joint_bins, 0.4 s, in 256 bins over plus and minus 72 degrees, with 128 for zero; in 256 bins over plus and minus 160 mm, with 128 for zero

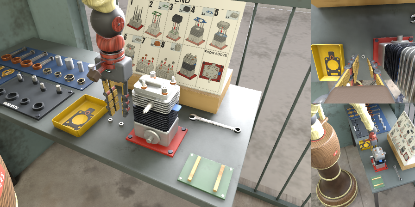R joints -29 31 46 86 1 16 -17, 468 247 74, -1 0 -100, 71 -71 -1, 29. Torso joints 408. Camera 403 -329 542, 24 75 -62, 95 -31 -1

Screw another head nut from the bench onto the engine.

128 131 129 126 128 126 128 57 128
